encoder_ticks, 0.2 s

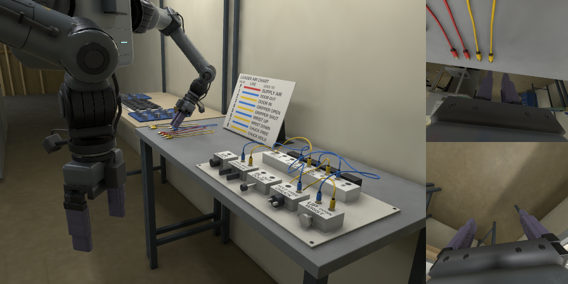R joints -34 97 8 136 -67 -14 136, 261 -383 157, 0 0 -100, 0 100 0, 94. L joints 63 97 -116 85 -71 24 -69, 41 592 75, -46 -38 -80, 64 -77 0, 22. Torso joints 573. Base. Camera 549 -805 456, -21 93 -30, 97 23 1
1660,3151,2140,3599,1284,1884,3595,94,2761,3149,723,3017,1245,2318,1267,22,573,0,0,2048

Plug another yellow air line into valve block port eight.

1659,3152,2140,3598,1285,1885,3595,94,2720,3098,672,2936,1294,2398,1261,22,573,0,0,2048
